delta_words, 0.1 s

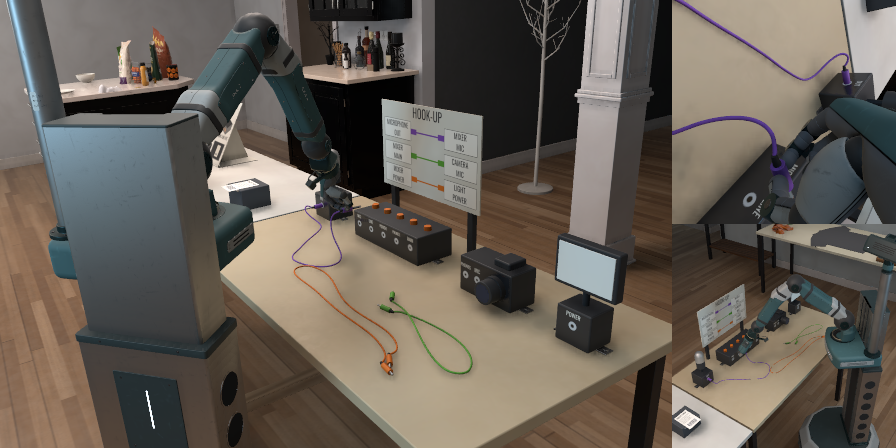R 2 565 1618, 63 78 -6, -40 38 83, 3, tips 18 33 107, 19 58 108, 6 45 62. Base. Camera 672, -2 35 94, 100 6 0

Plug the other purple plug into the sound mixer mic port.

R left 21 down 7 away 39 tipnear 2 ccw 5 close 3t501510495i502490495m500500500 B500500500
